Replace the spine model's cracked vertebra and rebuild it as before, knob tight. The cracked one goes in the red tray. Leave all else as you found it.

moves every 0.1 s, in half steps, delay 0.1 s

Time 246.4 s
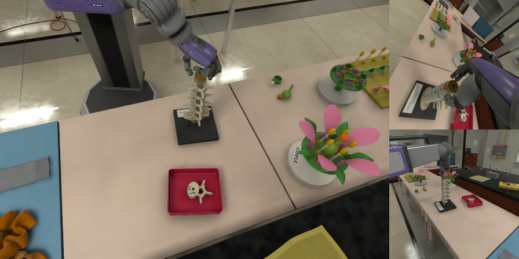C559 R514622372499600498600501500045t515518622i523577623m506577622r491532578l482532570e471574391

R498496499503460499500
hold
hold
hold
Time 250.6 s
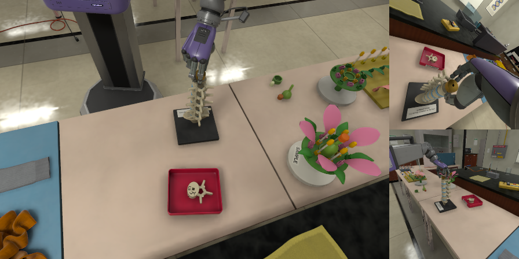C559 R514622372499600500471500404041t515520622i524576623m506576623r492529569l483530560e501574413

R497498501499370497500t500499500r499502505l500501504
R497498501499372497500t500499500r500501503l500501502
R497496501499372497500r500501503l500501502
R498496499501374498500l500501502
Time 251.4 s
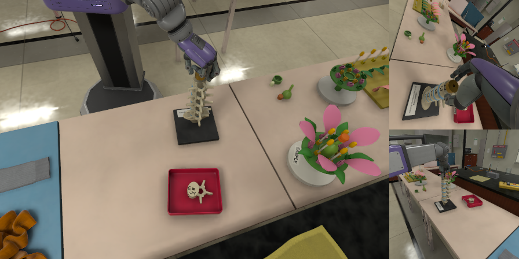C559 R514622372499600499598501480044t515519622i524577623m507577623r491531578l482532570e470574396

R498496499503416499500l500500501
R498496499503462499500
hold
hold
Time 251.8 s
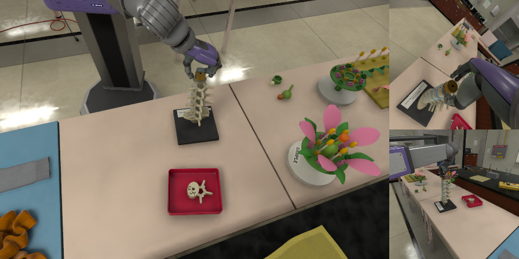C559 R514622372500600499596500527044t515519622i524577623m507577623r491531578l482532570e473574381

hold
R499498502t500503500i500496500m500496500
Rt500507500i500492500m500492500
Rt500510500i500489500m500490500
Rt500511500i500490500m500489500
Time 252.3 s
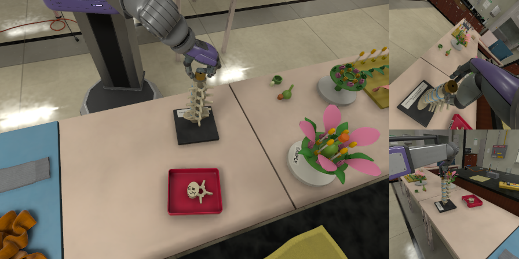C559 R514622372500600500596500527034t515523622i524572623m507572623r491531578l482532570e473574381

Rt500498500m500494500
Rt500501499m500499499
Rt501506498i499497499m500498498r500500499l501500499
Rt501513497i499496499m500496498r500499496l501499497
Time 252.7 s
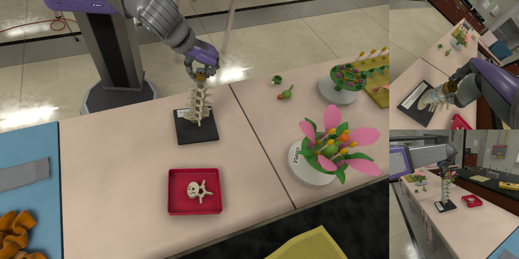C559 R515622372500600500596500527028t515523622i524565623m507566623r491531578l482532570e473574381

Rt501515496i499495498m499495498l502499496
Ri499494499r500499496l502499496
R499498502500524500500m500495499r500499496l502500496
R499498502500568500500i499493499r500499496l501500496
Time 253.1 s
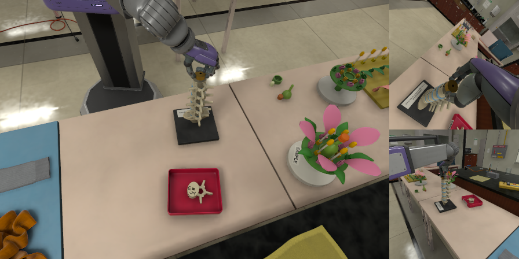C559 R514622372500600500597500526025t515525622i524565623m506566622r492530575l483531566e473574381

R497498503500608500500r500499496l501499496
R497498503498626499500r500499496l501499496
R497498503498628499500m499494498r500499496l501500496
R497498503498628499500
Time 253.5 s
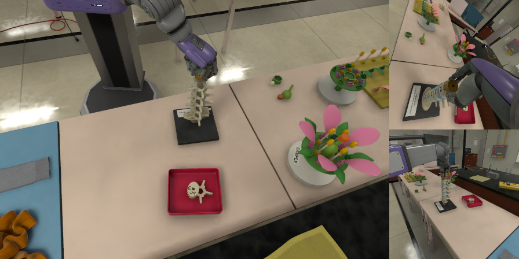C559 R514622372499600501592501461025t514526622i524565623m507566623r492529570l484530561e470574395

R497498501498630499500t504512497r500499496
R497498501498628499500r500500496l500500498
R497498501497630501500
R497498501497630501500
